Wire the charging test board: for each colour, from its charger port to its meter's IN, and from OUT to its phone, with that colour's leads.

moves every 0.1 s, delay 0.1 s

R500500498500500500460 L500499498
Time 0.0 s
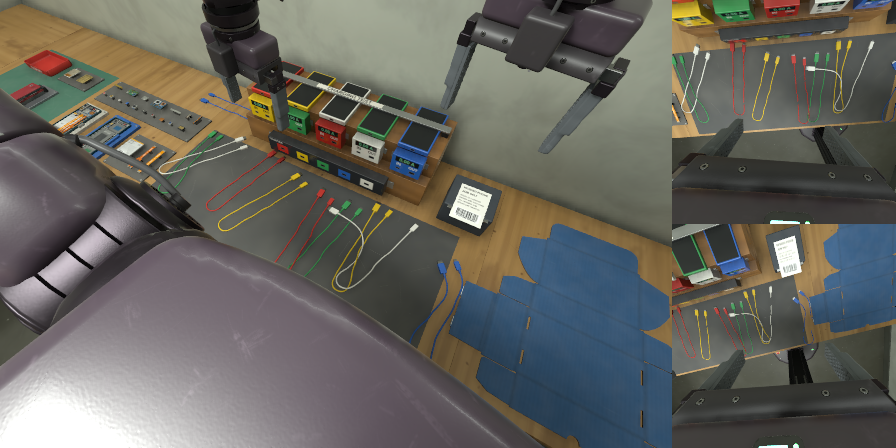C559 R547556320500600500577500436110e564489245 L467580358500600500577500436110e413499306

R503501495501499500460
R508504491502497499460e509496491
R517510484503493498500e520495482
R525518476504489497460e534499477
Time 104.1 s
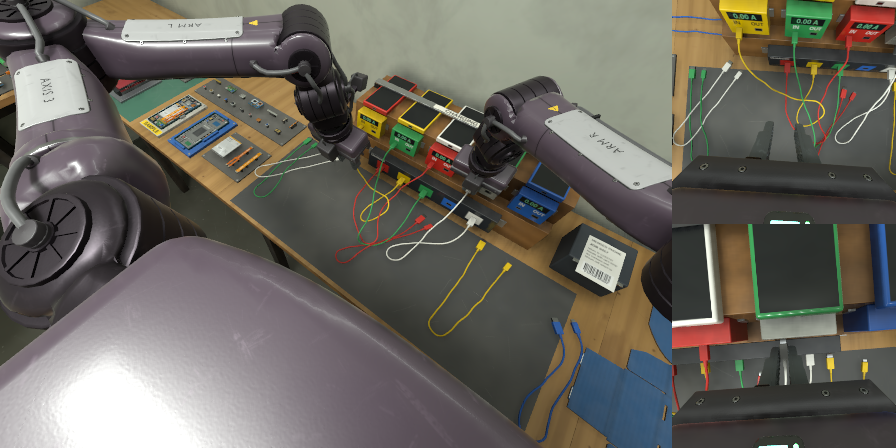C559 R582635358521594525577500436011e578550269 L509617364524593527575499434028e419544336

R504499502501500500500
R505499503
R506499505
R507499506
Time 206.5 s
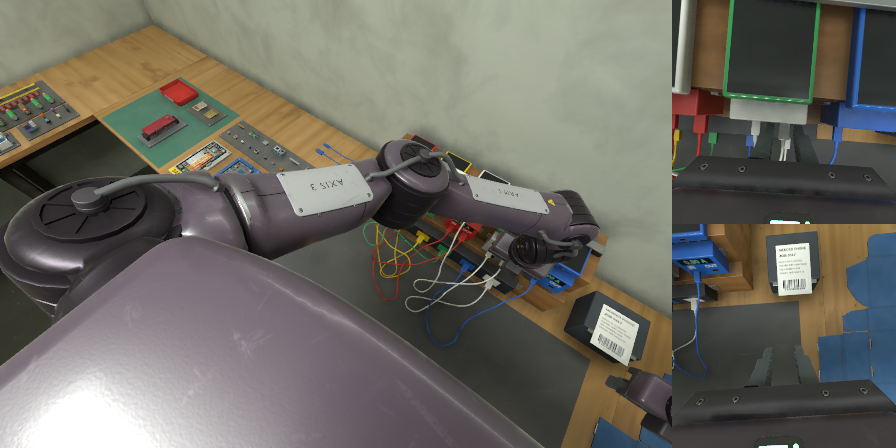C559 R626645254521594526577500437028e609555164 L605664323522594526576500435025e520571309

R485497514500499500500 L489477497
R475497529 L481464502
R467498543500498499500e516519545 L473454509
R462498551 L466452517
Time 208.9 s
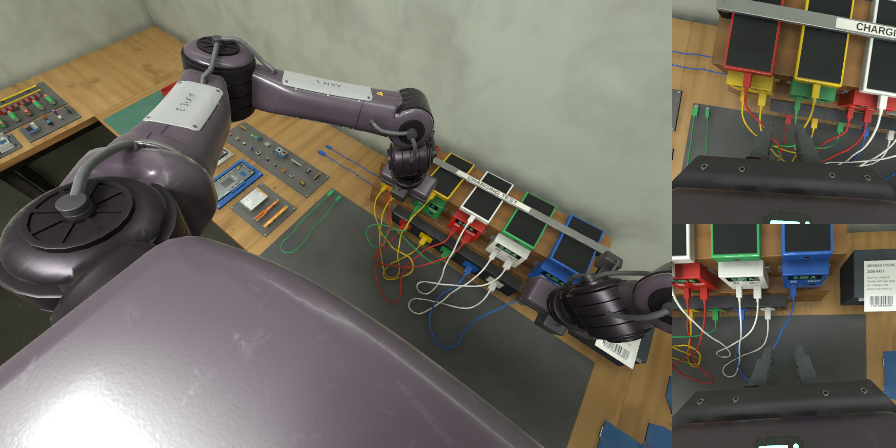C559 R598644291520594527580500441028e617569206 L545644360521593529581500441028e458559348

B500542500
B500549500
B500554501
L500499499 B500558500
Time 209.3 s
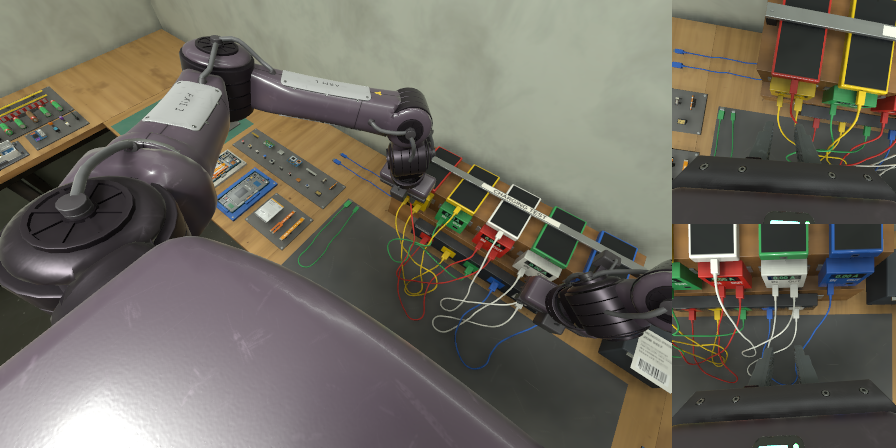C559 R598644291520594527581500441028e619569205 L545644360522593529581500441028e460559346

B500560500
B500560500
B500558501
B500555500
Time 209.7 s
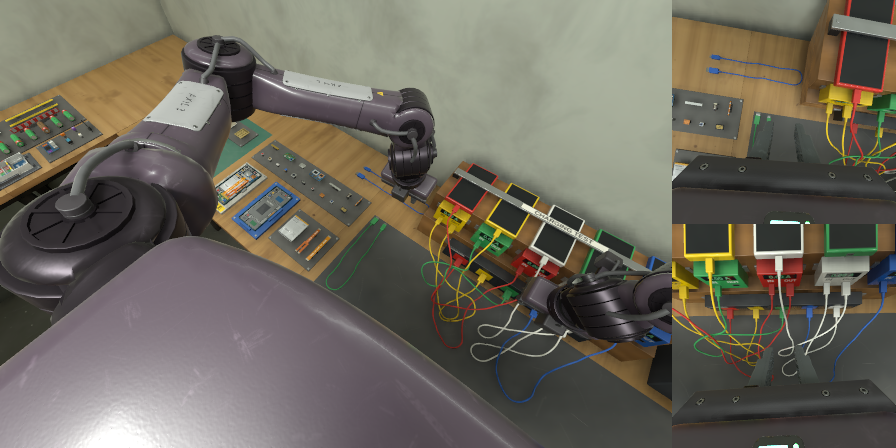C559 R599644290520594527580500441028e620569203 L546644360522593529581500441028e462559345

B500551500
B500545500
B500538500
B500530500
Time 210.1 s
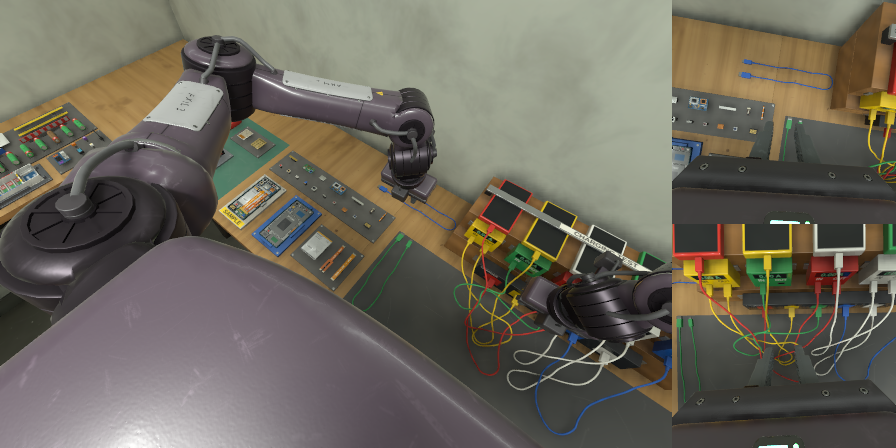C559 R599644290520594527580500441028e620569204 L546644359522593529581499441028e461559345

B500520500
R501500497 B500509500
hold
hold
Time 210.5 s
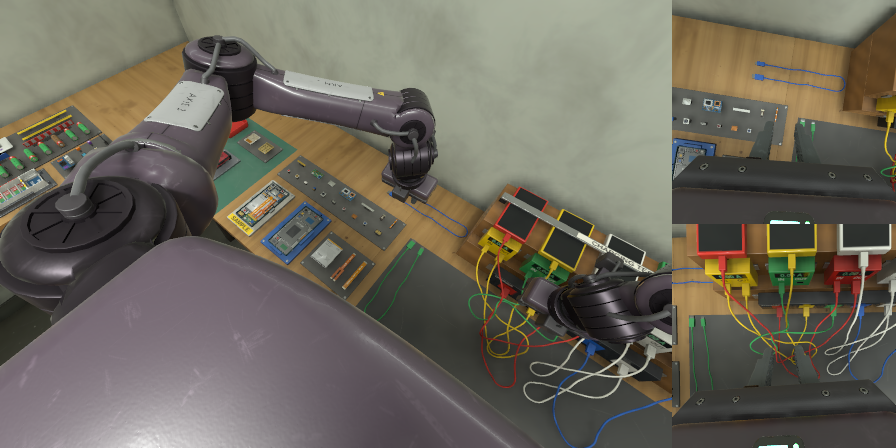C559 R600644290520594527580500441028e619569204 L546644359522593528581499441028e461559346

hold
hold
hold
R493497507500500500497 L492502499501500499500
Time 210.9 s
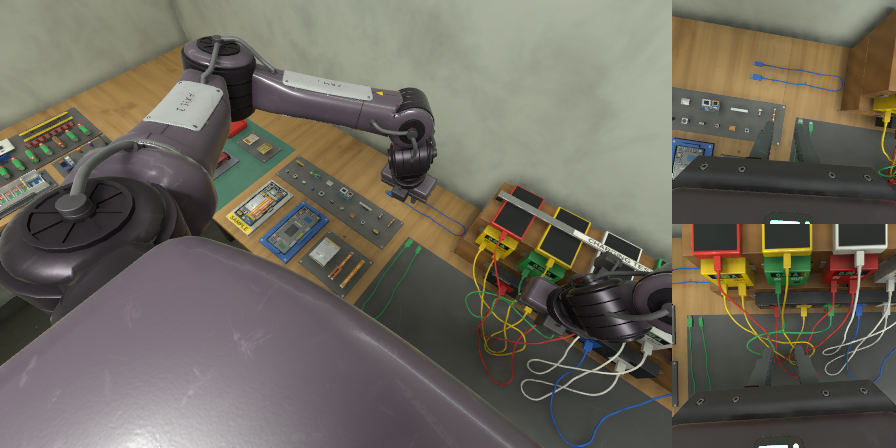C559 R599644291520594527580500441028e617569206 L545644360521593529581500441028e458559348

R488496514500499500500 L485505497502500498500
R480492526500498500500e497492537 L474511495504500497500
R471489537500497500500e494480553 L465515494506500496500
R466489544500497499500e488475561 L463515493506500495500
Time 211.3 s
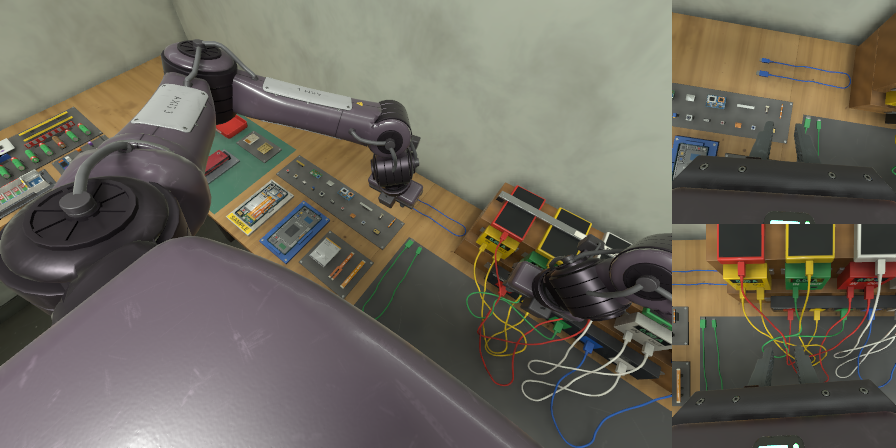C559 R592642299519594528582500442026e616568214 L537647359524591533581500441028e451560347

R463493547500497499500e480486559 L467513494506500496500
R463501548e474498554 L476510496504500497500
R465511546500498500500e468507549 L486505497503500498500
R469522543e465511543 L495501498
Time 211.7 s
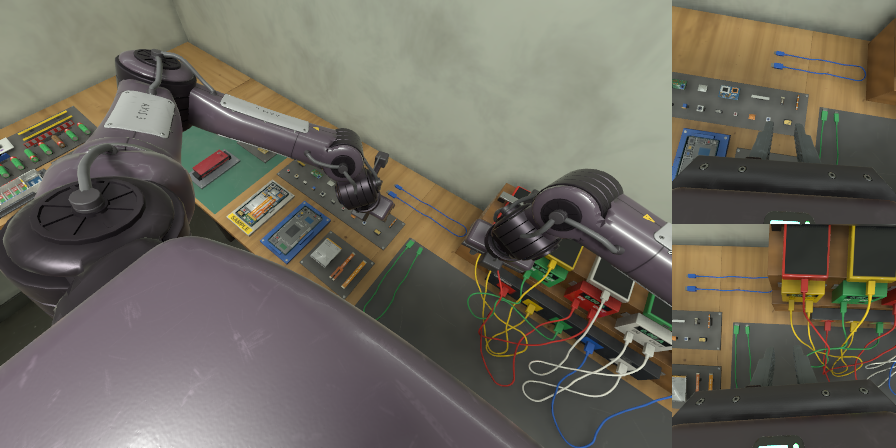C559 R578641320519594528584499445025e610562239 L526653356529587539581500441028e437561343

R471532538e463520535 L500500497
R474541533
R478546527
R483545520
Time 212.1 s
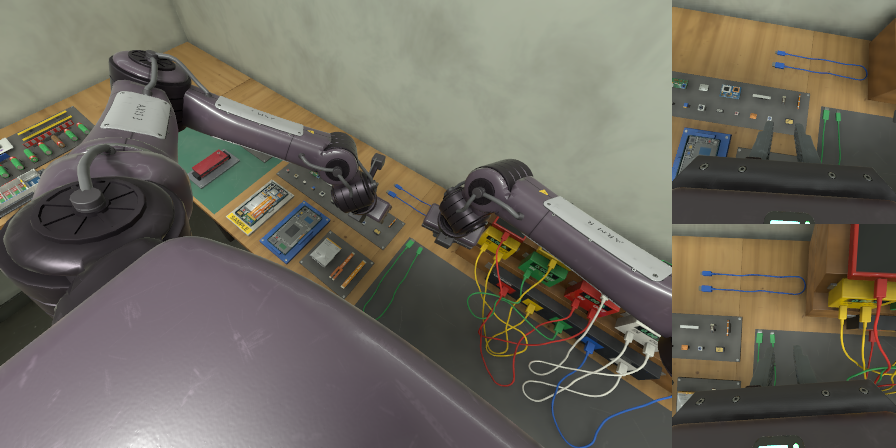C559 R565656337519594528584499446025e593569256 L525653356530587540581500441028e435561343

R488540514
R494530507
R498520502
R500509499
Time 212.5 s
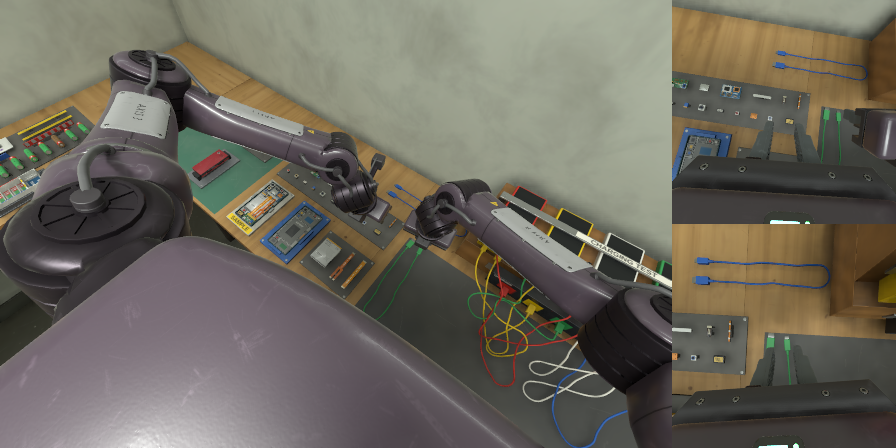C559 R561672343519594528584499446025e581577261 L525653356530587540581500441028e435561342

L500499499
R501500498
hold
hold
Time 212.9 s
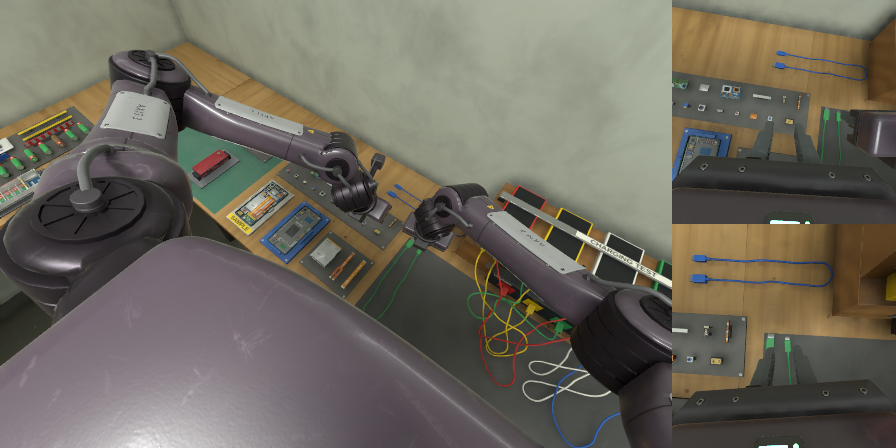C559 R561673344519594528584499446025e579579261 L525653356530587540581500441028e435561343

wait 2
R501499497 L501499498
R503499496 L503499497
R503499496
hold
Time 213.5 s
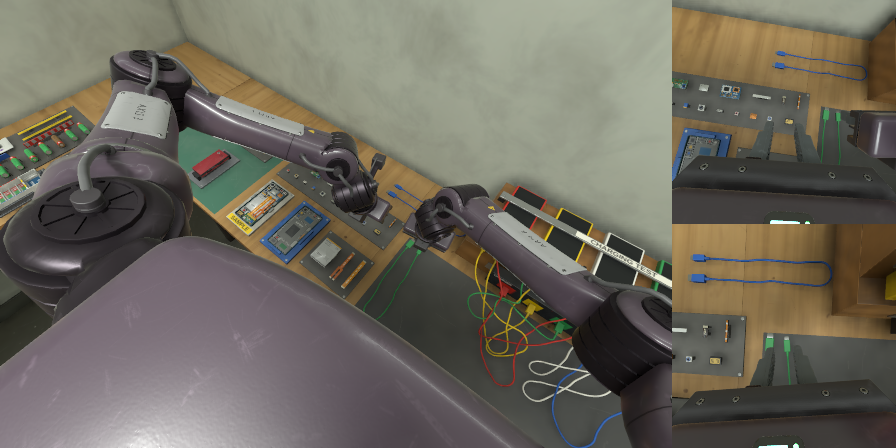C559 R561673343519594528584499446025e580579261 L525653356530587540581500441028e436561343

hold
R500507499501500501497
R501516499e493505500
R503522498e488507502
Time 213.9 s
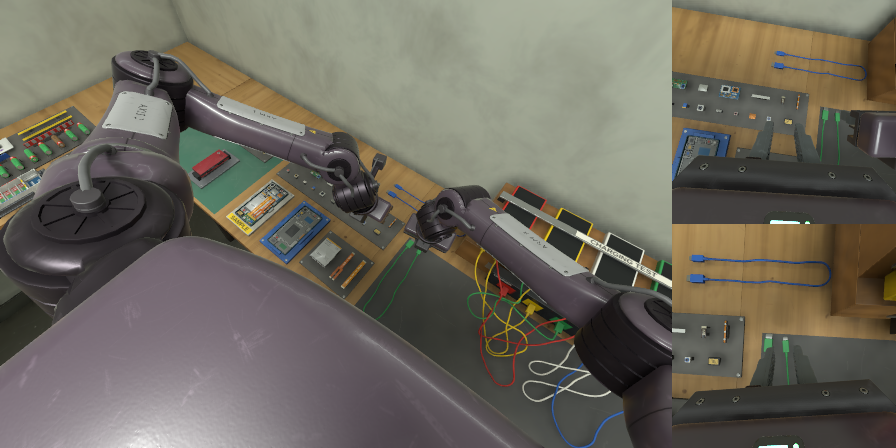C559 R562675343518594529584500446025e580579260 L525653356530587540581500441028e436561343

R502524498
R502523498 L500500498500501500500
R501520498
R500514499 L500499498
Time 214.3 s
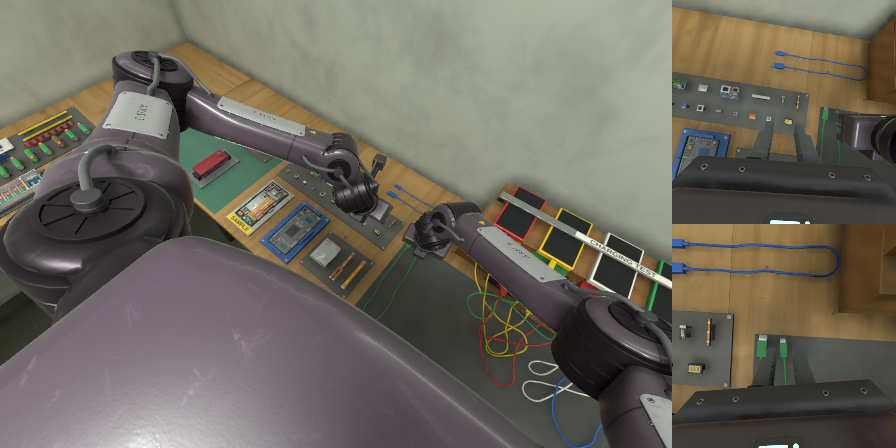C559 R563685343518594529584500446022e575584260 L525653356530587540580500440028e435561343

R500509498
R500503498
hold
hold
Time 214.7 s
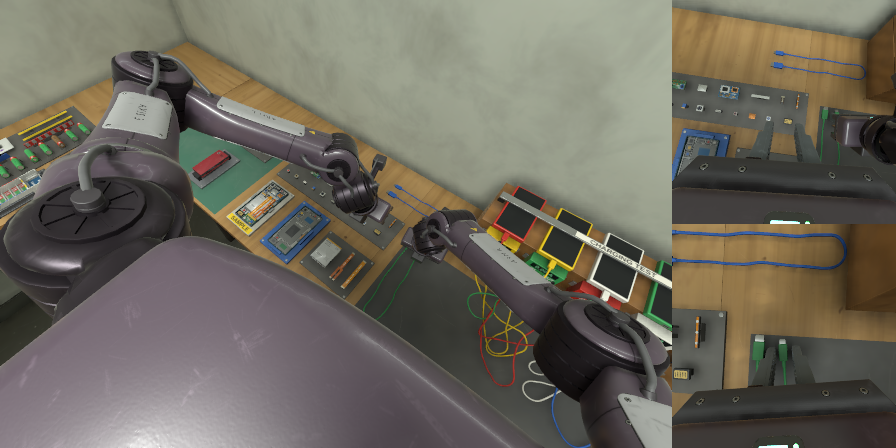C559 R563690343518594529584500446022e572586261 L526653356530587540580500440028e436561343

R500501498500500500478
hold
hold
hold
hold
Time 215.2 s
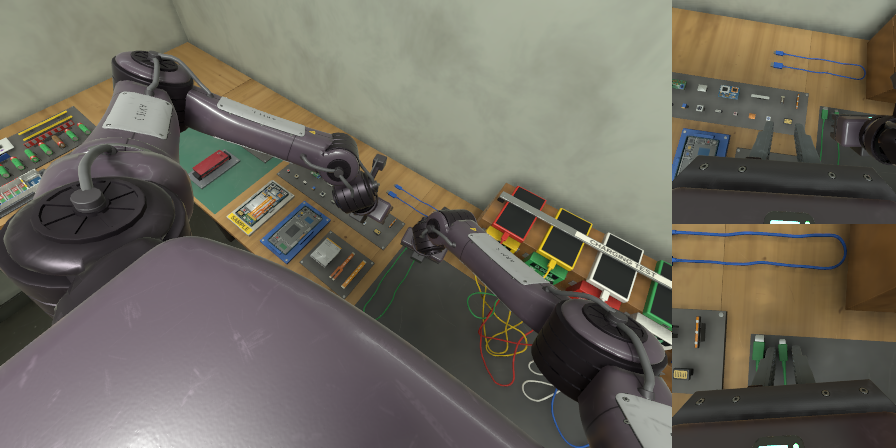C559 R563690343518594529584500446022e572586261 L526653356530587540580500440028e436561343

hold
hold
hold
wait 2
R501491497501499501500
